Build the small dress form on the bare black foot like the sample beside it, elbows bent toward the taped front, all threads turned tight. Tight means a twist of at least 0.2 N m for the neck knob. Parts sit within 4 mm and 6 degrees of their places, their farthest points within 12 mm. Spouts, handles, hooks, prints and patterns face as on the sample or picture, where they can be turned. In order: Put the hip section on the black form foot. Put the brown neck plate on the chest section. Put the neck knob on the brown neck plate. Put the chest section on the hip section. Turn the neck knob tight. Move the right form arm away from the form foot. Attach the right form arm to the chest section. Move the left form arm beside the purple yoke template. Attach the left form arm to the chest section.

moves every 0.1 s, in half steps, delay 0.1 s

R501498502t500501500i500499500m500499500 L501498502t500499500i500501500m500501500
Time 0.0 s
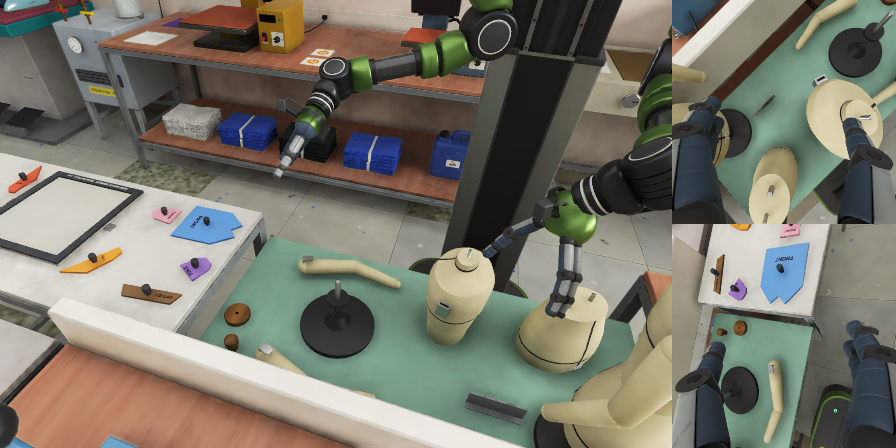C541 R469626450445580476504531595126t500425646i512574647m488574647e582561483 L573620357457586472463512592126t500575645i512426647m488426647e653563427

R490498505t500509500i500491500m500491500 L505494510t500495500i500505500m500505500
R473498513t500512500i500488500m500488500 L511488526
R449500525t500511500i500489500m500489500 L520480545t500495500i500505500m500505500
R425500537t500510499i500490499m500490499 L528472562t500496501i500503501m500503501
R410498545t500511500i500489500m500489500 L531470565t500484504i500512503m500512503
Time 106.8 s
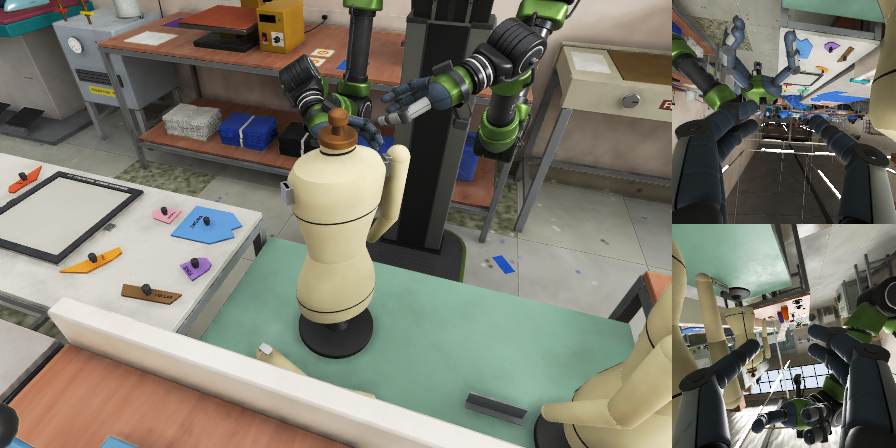C541 R517609435581543461548488587052t500465645i512534646m488534646e513631535 L521580425417549527469500405055t500537645i512464646m488464646e600621472

L481490515502502501500
hold
hold
hold
hold
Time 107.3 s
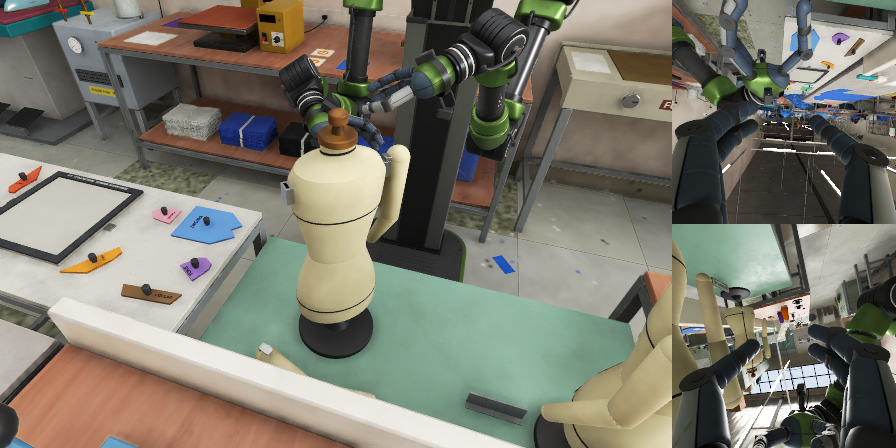C541 R517609435581543461548488587052t500465645i512534646m488534646e513631535 L516577429417548528468501405055t500537645i512464646m488464646e597620472

B505495496
B513486489
L498500499 B523476480
B531467473
B537459467
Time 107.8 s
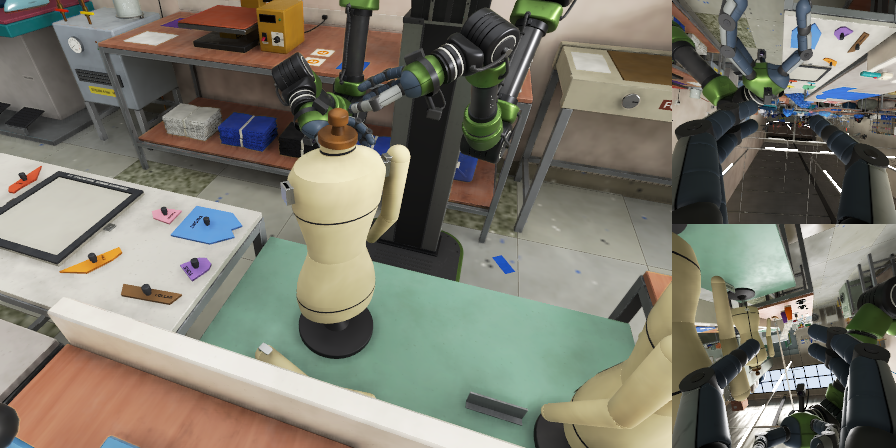C541 R509608434580543458551488585052t500465645i512534646m488534646e506631534 L508577428418548531465500406055t500537645i512464646m488464646e589620468

B542454463
B544452460
B544451460
B542453461
B539457465
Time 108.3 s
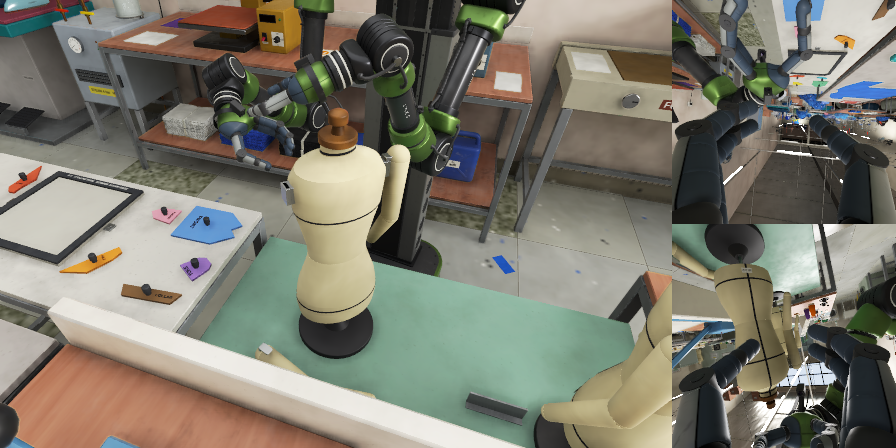C541 R464609432574543448562488578052t500465645i512534646m488534646e476631532 L462577426423548541453501412055t500537645i512464646m488464646e549620456

B533464470
B526472477
B517482484
B508492493
hold
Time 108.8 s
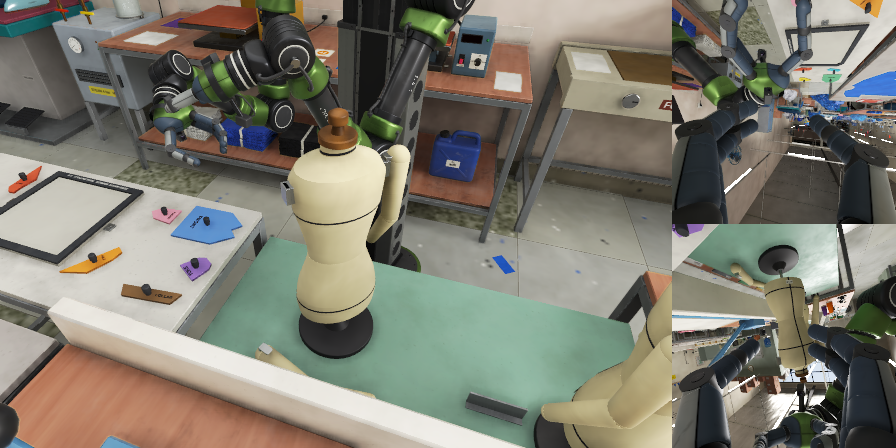C541 R430609435569542441569487571052t500465645i512534646m488534646e454631533 L428578429427549549445501417055t500537645i512464646m488464646e518620450

hold
hold
hold
hold
hold
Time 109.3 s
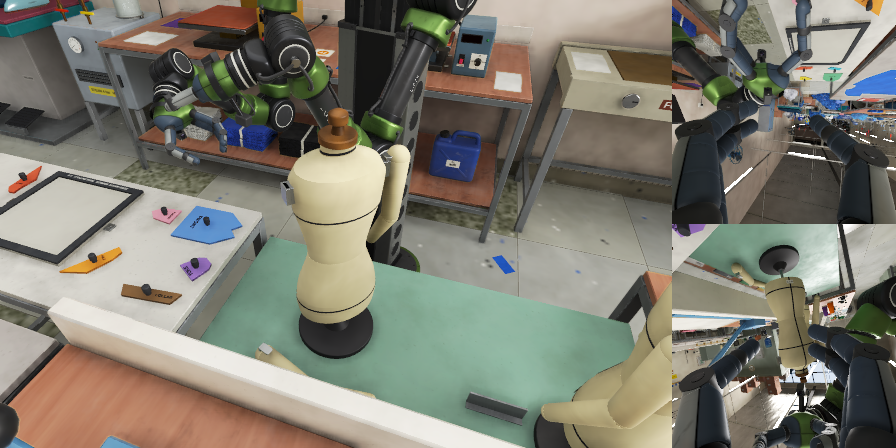C541 R431608435568543441569488571052t500465645i512534646m488534646e453631533 L429577429427548549445501417055t500537645i512464646m488464646e518620450

hold
hold
hold
hold
hold
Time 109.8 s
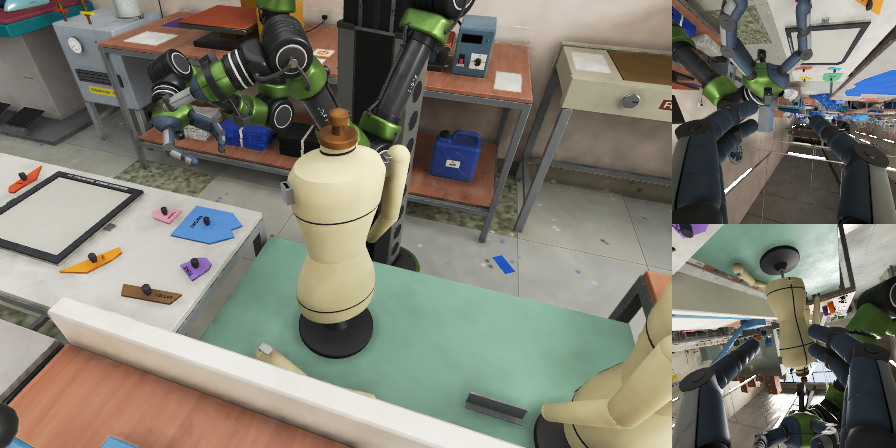C541 R431609435568543441569488571052t500465645i512534646m488534646e453631533 L429577429427548549445501417055t500537645i512464646m488464646e518620450

L507518490496500493500
L515538477492498483500
L521560462485496471500
L526570453482496462500
L525574449479496457500
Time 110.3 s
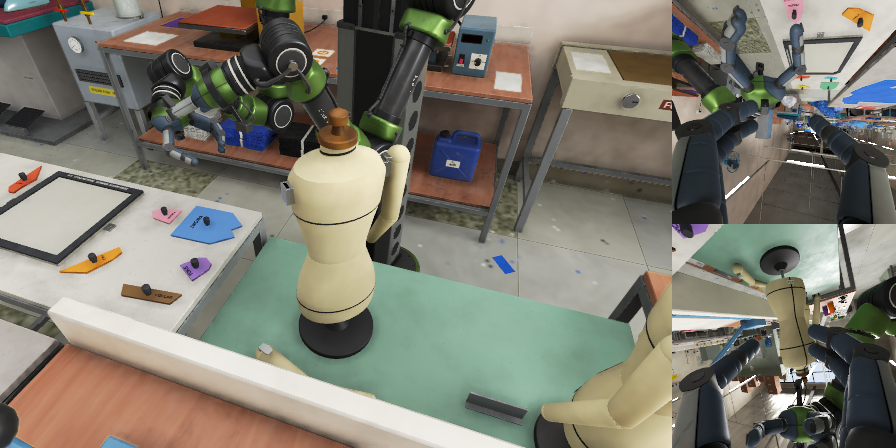C541 R431609435568543441569488571052t500465645i512534646m488534646e453631533 L430582426431555546445502416055t500537645i512464646m488464646e518620450

L526574447478496454500
L525574449476496454500
L527574449475496455500
L525574449473496457500
L525574449473496457500
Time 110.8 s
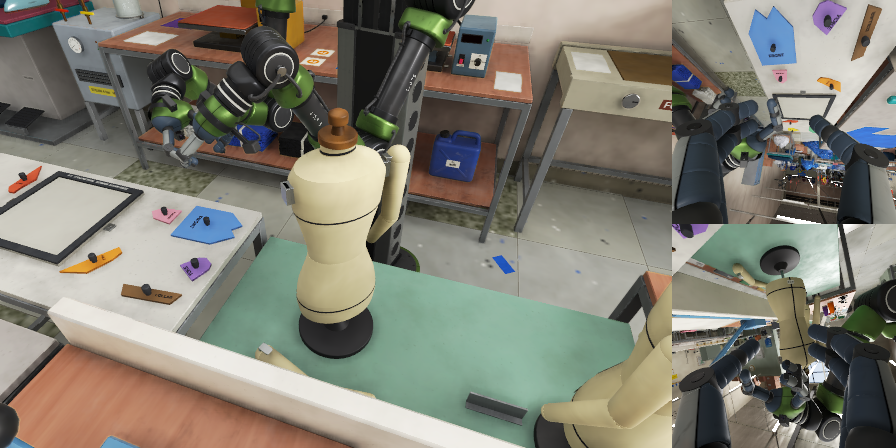C541 R431609435568543441569488571052t500465645i512534646m488534646e453631533 L436599415451580534449505414055t500537645i512464646m488464646e515618448

L524578446471496456500
L524580445471496456500
L523586440471496456500
L524590438470498458500
L525594434470498458500
